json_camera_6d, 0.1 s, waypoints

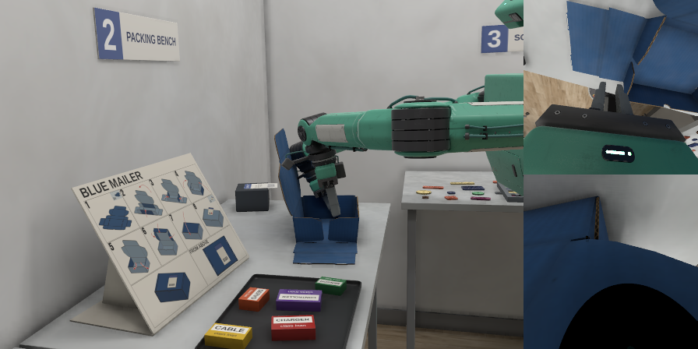R 225 116 1625, 47 88 10, 15 -19 97, 9. L 186 87 1328, 25 95 16, 13 -20 97, 19. Base. Camera 449, -4 -98 -19
{"right": {"position": [0.225, 0.116, 1.625], "rotation": [-0.871, 0.440, 0.217, 0.148, -0.187, 0.971], "gripper": 0.009}, "left": {"position": [0.186, 0.087, 1.328], "rotation": [-0.960, 0.223, 0.170, 0.127, -0.195, 0.973], "gripper": 0.019}, "base": [0.000, 0.000, 0.000]}

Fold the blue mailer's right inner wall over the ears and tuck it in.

{"right": {"position": [0.229, 0.126, 1.626], "rotation": [-0.841, 0.497, 0.213, 0.133, -0.191, 0.973], "gripper": 0.007}, "left": {"position": [0.179, 0.098, 1.300], "rotation": [-0.973, 0.166, 0.163, 0.129, -0.195, 0.972], "gripper": 0.018}, "base": [0.000, 0.000, 0.000]}
